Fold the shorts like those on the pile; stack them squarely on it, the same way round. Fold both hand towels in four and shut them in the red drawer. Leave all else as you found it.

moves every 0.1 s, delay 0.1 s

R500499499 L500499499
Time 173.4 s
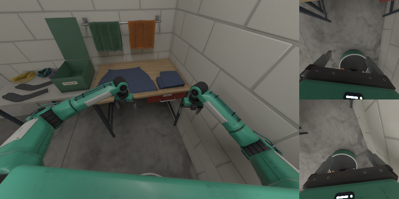C547 R567645355500600499600500494110e620618284 L460642365500600500600500494110e384598311

R500497499 L500497499
R500490499e499491501 L500490499e502491501
R500482499e499482501 L500482499e501482501
R500476499e499478502 L500476499e501478501
R500474498e499478503 L500474498e502479501
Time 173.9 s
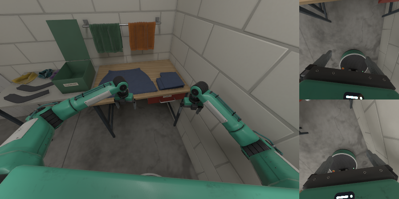C547 R567644355500600499600500494110e621618284 L459642365500600500600500494110e383597311

R499475499e499479503 L500475499e502479501
R500479499e498480502 L500479499e502481501
R500480499e499480501 L500480499e502481501
R500482499e499481501 L500482499e502481501
R500487499e499483499 L500487499e502484500
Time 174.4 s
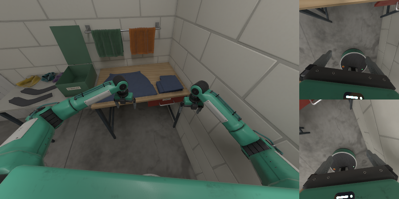C547 R567644355500600499600500494110e621618284 L460641365500600500600500494110e384597311

hold
hold
hold
hold
hold
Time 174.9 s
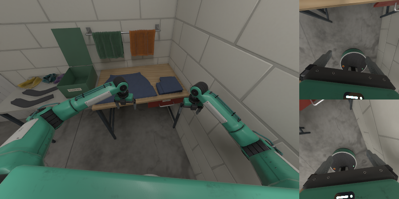C547 R567645355500600499600500494110e620618284 L460643365500600500600500494110e384598311

hold
B504504499
B509509499
B514515498
B519520497
B524525496
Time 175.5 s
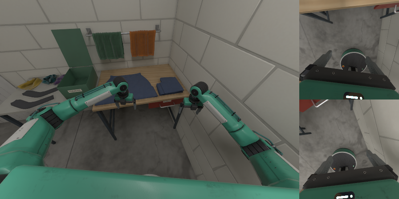C546 R567645356499600499600501494110e618618286 L459642365500600500600500494110e382598313

B529529496
B533534495
B536538495
B540541494
B544544493
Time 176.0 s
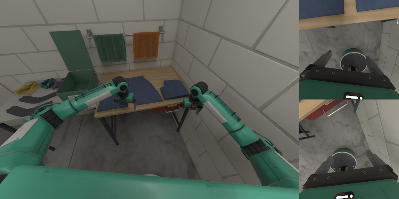C547 R567645355499600499600500494110e618618287 L459642365500600500600500494110e381598314

B546546493
B547549493
B548549493
B549550493
B548549493
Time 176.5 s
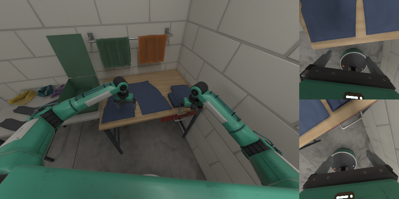C547 R567645355500600499600500494110e620618284 L459642365500600500600500494110e383598311

B547549493
B546547493
B544545494
B542543494
B538540494
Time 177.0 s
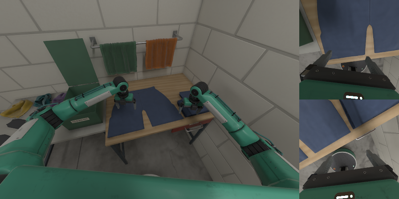C547 R568645355500600499600500494110e619618285 L460643365501600500600499494110e382598313

B535536495
B532532495
B528528496
B522523497
B517518498
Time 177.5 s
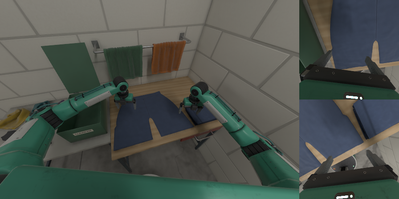C547 R568645355500600499600500494110e621618283 L460642364501600500600499494110e384598310

B512513498
B507507499
hold
hold
hold
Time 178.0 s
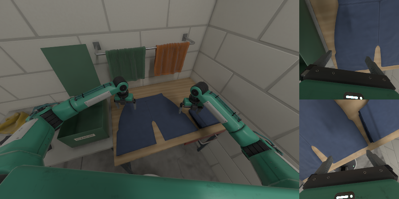C547 R568645355500600499600500494110e621618283 L460642364501600500600499494110e384598310

hold
hold
hold
hold
hold
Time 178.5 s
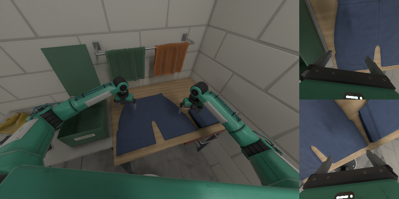C547 R567645355500600499600500494110e621618284 L460642365500600500600500494110e384598311

B501498500
B506490500
B514477501
B522465502
B527457502
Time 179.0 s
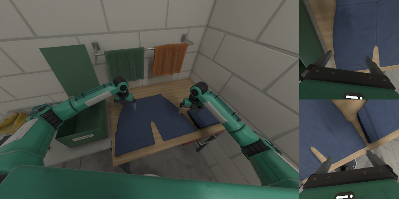C546 R568645356500600500600500494110e623618285 L460642365501600500600499494110e386598312

B529453502
B528454502
B525459502
B520468502
B512481501
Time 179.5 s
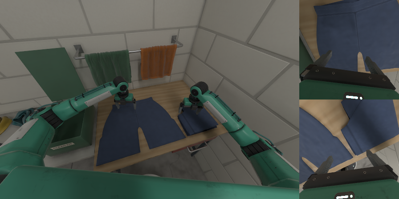C547 R567645355499600499600501494110e620618283 L459642365500600500600500494110e383598310

B504492500
hold
hold
hold
hold
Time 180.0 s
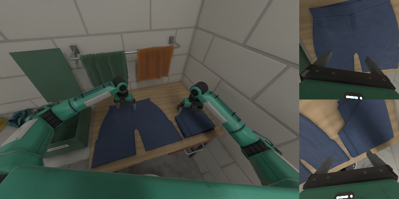C546 R567645355500600500600500494110e621618284 L459642365501600500600499494110e384598311

hold
hold
hold
hold
hold
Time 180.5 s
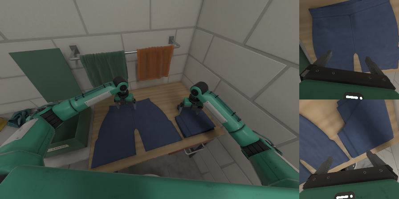C547 R567645355500600499600500494110e620618284 L460642365500600500600500494110e383598311

R499502497500499500460e502498501 L503502504501500500460
R497504494500498500460e505496500 L507505509503500500460
R496507491500497500460e508493498 L511508515505499500460
R495509488500496500474e511491497 L514510520506499500478
R494512486500496500500e511492497 L517513524507499500500
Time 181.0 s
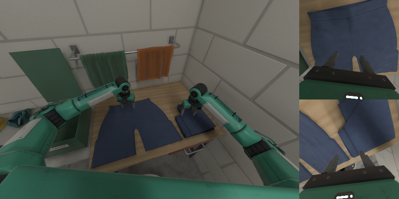C547 R566647353500600499600500497063e623617283 L462645369500600504600500494067e387599312

R493514484500495500500e507498494 L520515528508499500500
R491514483500494500500e502504492 L520516529509499500500
R491515482500495500500e501506492 L520516529509499499500
R492514483501495500500 L520515529509498499500
R492515483500494500500 L521515530509498500500
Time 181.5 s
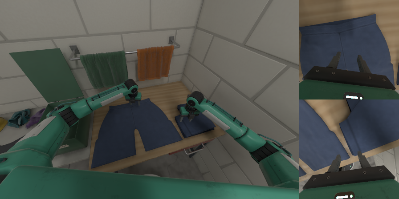C547 R562655345500600499600500506055e627616279 L473654385500598518600500496055e398602318

R492514484500494500500 L520515529509499500500
R491515484500495500500 L520515529509499500500
R491514483500495500500 L519515529509499500500
R491514483500495500500 L520515529509499499500
R492514484500494500500 L520515529509499499500
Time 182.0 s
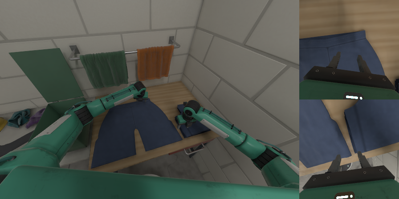C547 R557664336500600500599500517055e627619274 L484662402499594534600501499055e414605322

R492514484500494500500 L519515528509499500500e534500507
R492513485500495500500 L517513526508499500500
R493511487500496500500 L515510522507499499500
R495508490500497500500 L511507516506499499500
R496505493 L507505511504499500500
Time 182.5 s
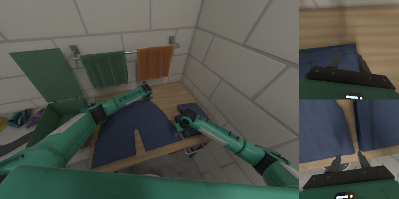C547 R553672327500600500596500527055e626622270 L495671418499588548600500501055e432606325

L503502505
hold
R499499499
hold
hold
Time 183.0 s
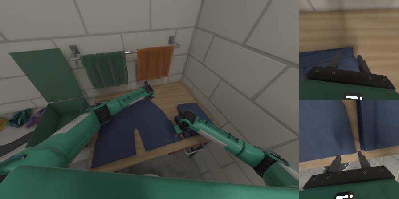C547 R553673326500600500596500527055e626623270 L496672420499587550600500502055e435606325

hold
hold
R499498498 L499498499
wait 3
R499502500500499500500 L499501499
R499504500 L499504499
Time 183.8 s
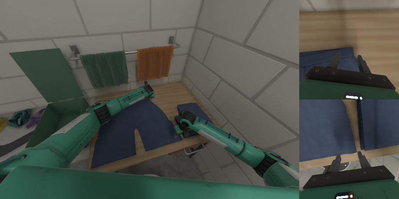C547 R552673326500600500596500527055e627623270 L496672420499587550600500502055e435606325

R500507500 L500507499501499500500
R500510500 L501509499501498500500
R500513501501500500500 L501512499500498499500
R500513502 L501513500500498499500
R499513501 L500513500500498500500
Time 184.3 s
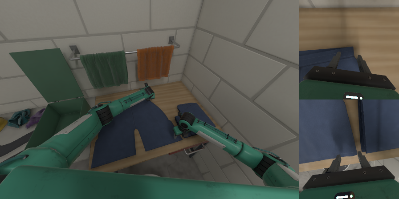C547 R553679327500600500596500528055e626624268 L497678421498587550600500505055e439608324

R499511501 L500510500
R500508500 L500507500501499500500
R500505500 L499504499
L500502498
hold
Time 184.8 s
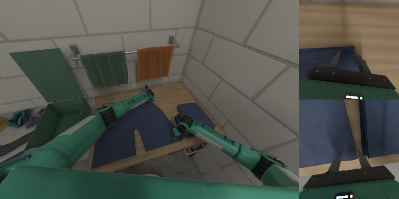C547 R553684327500600500596500528055e625625268 L497683421497586551600500507055e442609323

hold
L499498499
hold
hold
L499498499
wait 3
R499500499
R499501499 L499500500
R499502499 L499501500
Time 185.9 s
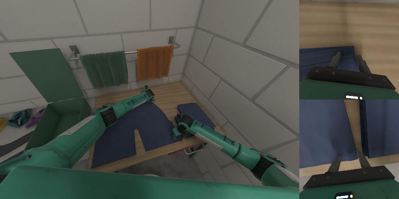C547 R553684327500600500596500528055e625626268 L497683421497586551600500507055e443609323

R499502499 L500501500
R499502499 L499501500
R500502499 L498501500
hold
L499499499
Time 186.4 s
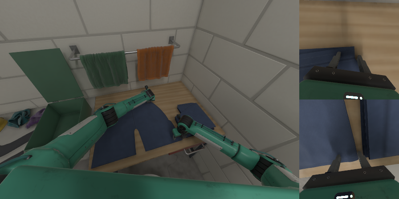C547 R553686327500600500596500528055e624626268 L497684422497586551600500507054e444609323

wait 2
R499500499 L499499499
R499501499 L499500500
R499502499 L499501500
R499502500 L499501500
R499502500 L499501500
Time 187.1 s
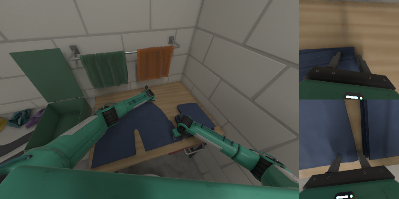C547 R553687327500600500596500528055e624626268 L497685422496586551600500507055e445609323

hold
R499502499
R499502499500500500500 L499502500
hold
hold
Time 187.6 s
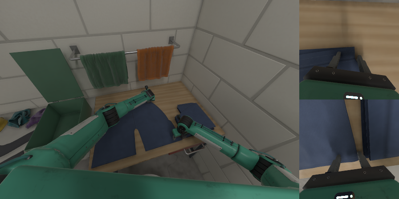C546 R553687328499600500596501528055e624626268 L497685423496586551600500507055e446609324

hold
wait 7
R499502500500500499490 L499501499500500499490
R499502500500500499490 L499502500500500499490
R500501499500500499490 L500502500500500499490
R501502499500500500490 L500502499500500500490
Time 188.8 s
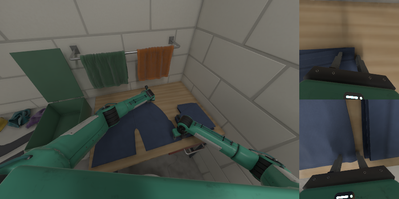C546 R552687328499600500596501529045e624626268 L497685423496586551600500507045e446609324

R500502499500500500490 L499502499500500500490
R501502499500500499490 L500502499500500499490
R501502499501500499490 L500502499500500499490
R500502499500500499490 L499502498499500499490
R500502499500500499490 L499502498499500499490
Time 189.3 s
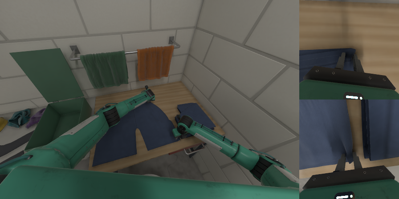C546 R553687328499600501596501529024e624626268 L497685423496586551600500508026e447609324

R501502499500500499491 L500502499500500500492
R500502499500500500492 L500503499500500500492
R500502499500500500494 L500502499500500499495
R500502499500500500495
R500502499500500500495
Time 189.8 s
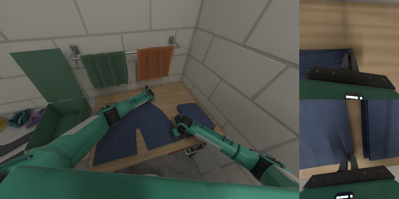C546 R553687328499600501596500529010e624626268 L497685423496586550600500508006e447609324

hold
L499503499
hold
R500503499
L499502499
R500502499
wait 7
L498503499
hold
hold
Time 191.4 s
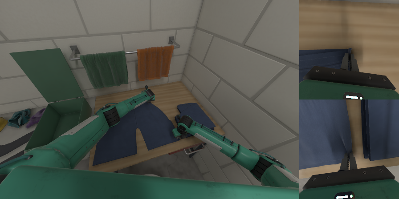C546 R552687328499600501596501529005e624626268 L497685423497586551600499508006e447609324

R498498498 L498501498
R495494497 L497498498
R490488497 L495495497
R486482496 L494491496
R483478495 L493488495
R482476495 L493487495
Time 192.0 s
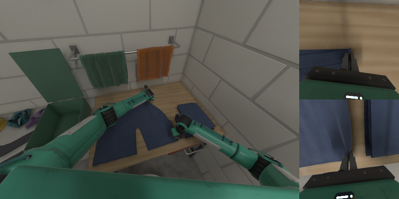C547 R548681326499600501596500529005e622627270 L495682422497586550600499508006e440609323

R481476495 L492488496
R480478494 L492488496
R480479494 L491488495
R479478494 L492488495500499500500
R479478494499501499500 L491489496
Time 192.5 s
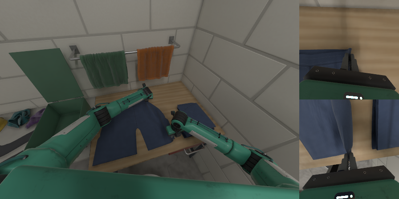C547 R539670324499600501596500529005e617628274 L492677420497586550600499508006e434609323

R479479493e487496520 L491489496500499501500
R478479493e492486527 L489489496500498501500
R478480494e494481530 L490489496500498500500
R478480493e493479531 L489489496
R477481493e491478531 L489490495500499500500
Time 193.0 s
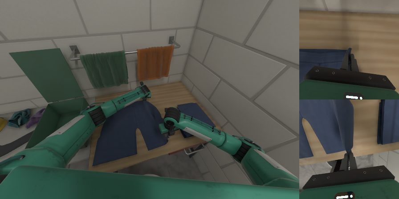C547 R526657320501600500596499528005e610621290 L486670418494586550599500511006e425608323

R477481493e489476531 L489490495499498500500
R476481493e487475530 L489490496
R479483493e487478526 L489491496500499500500
R481486493e487481522 L490492496
R486490495e490485516 L493494497500499500500
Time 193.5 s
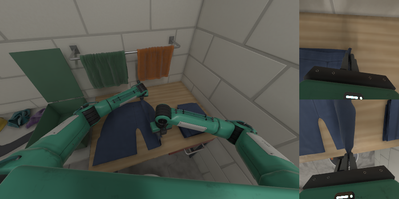C547 R515648317501600500596499528005e604611303 L481666416494587549599500513006e420607322

R491493496e493489510 L495496498
R496496498e497494505 L498498498
hold
hold
hold
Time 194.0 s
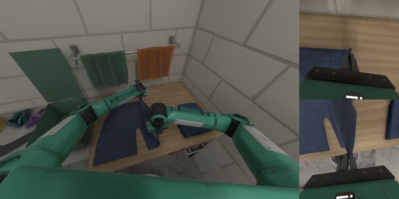C547 R510645316501600500596500528005e601606308 L479664416493587549599500514006e417607322

hold
hold
L501499499
hold
hold
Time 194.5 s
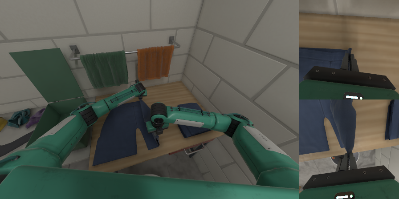C547 R510645316501600500596500528005e601606308 L479665416493587549599500514006e418607322

R500499498
hold
hold
hold
hold
